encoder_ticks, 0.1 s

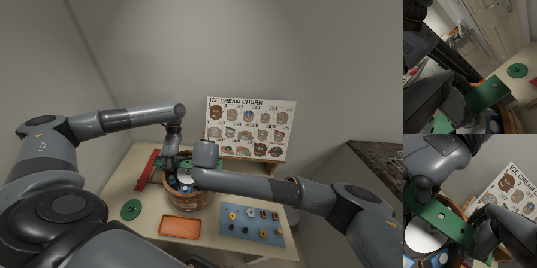R joints 66 18 -79 110 29 -90 85, 454 156 257, 2 -5 -100, 96 29 0, 48, tips 17 14 124, 26 78 125, 6 78 125, -14 42 56. L joints 44 79 -49 112 118 -102 -120, 407 296 250, 0 -5 -100, 95 30 -2, 48, tips 16 -11 123, 26 -75 125, 6 -76 125, -14 -43 56. Torso joints 725. Base. Camera 127 34 746, 68 29 -67, 39 -92 0
2795,2258,1150,3300,2373,1022,3013,48,17,14,124,26,78,125,6,78,125,-14,42,56,2551,2946,1492,3320,3392,884,686,48,16,-11,123,26,-75,125,6,-76,125,-14,-43,56,725,0,0,2048

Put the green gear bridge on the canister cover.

2792,2258,1152,3298,2378,1027,3011,33,20,41,119,25,64,123,6,64,122,-13,42,56,2559,2946,1481,3320,3394,888,694,33,19,-38,119,25,-61,122,6,-61,121,-13,-43,56,725,0,0,2048
